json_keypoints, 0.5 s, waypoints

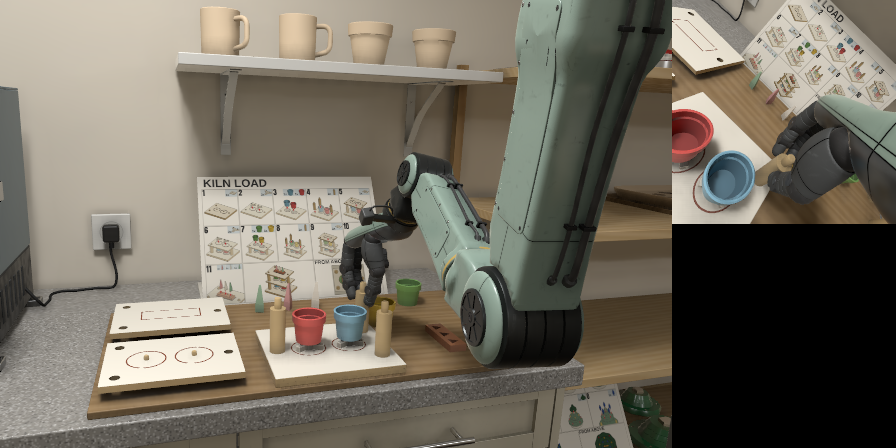R 331 -454 101, 2 -3 -100, 68 -74 4, 21, tips 20 35 149, 31 75 150, 8 75 150, -13 52 67. Base. Camera 176 490 426, 21 -96 -20, -97 -22 4
{"arm": {"points": [327.8, -450.5, 221.2, 316.9, -438.6, 100.6, 344.4, -468.7, 102.0], "thumb": [19.7, 35.3, 148.6], "index": [30.9, 74.8, 150.1], "middle": [8.0, 75.5, 150.0], "ring": [-13.5, 52.2, 67.3]}, "base": [0.0, 0.0, 0.000]}

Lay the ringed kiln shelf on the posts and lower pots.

{"arm": {"points": [327.9, -450.5, 220.7, 312.3, -433.7, 99.8, 349.1, -473.8, 101.7], "thumb": [19.6, 29.3, 148.6], "index": [30.9, 83.4, 150.1], "middle": [8.0, 82.7, 150.0], "ring": [-13.4, 48.4, 77.2]}}
